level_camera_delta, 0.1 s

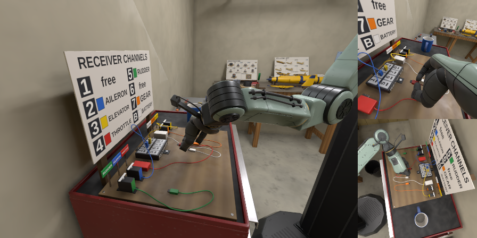R 11 297 480, -43 89 12, 26 0 97, 0, tips 22 42 129, 24 68 131, 8 53 81, -13 50 72. Camera 345, -1 38 92, 100 2 0

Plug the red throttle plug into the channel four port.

R496496504498487494501t500503499i500498499m500500500r500499500
